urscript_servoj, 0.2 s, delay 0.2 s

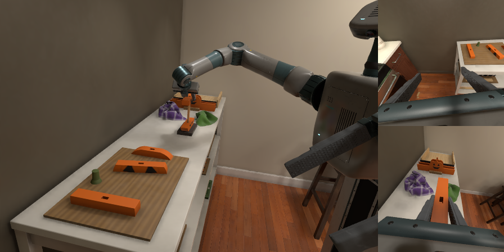R joints 117 50 -131 94 -108 114 139, 572 -594 1054, -21 -79 -57, -97 26 0, 40. L joints 11 74 39 138 83 -94 -145, 471 458 1184, 78 -9 -62, -10 -100 1, 128. Torso joints 678. Base. Camera 649 695 1356, -6 -94 -34, -100 4 6
servoj([2.0427, 0.8666, -2.2786, 1.6447, -1.8891, 1.9818, 2.4287]) # right
rq_move(176) # right
servoj([0.1894, 1.2869, 0.6720, 2.4129, 1.4495, -1.6337, -2.5364]) # left
rq_move(0) # left
set_torso([0.678])
set_base([0.000, 0.000, 0.0000])

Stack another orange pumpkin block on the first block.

servoj([2.0278, 0.8673, -2.2788, 1.6456, -1.8940, 1.9739, 2.4386]) # right
rq_move(196) # right
set_base([0.000, 0.000, 0.0002])
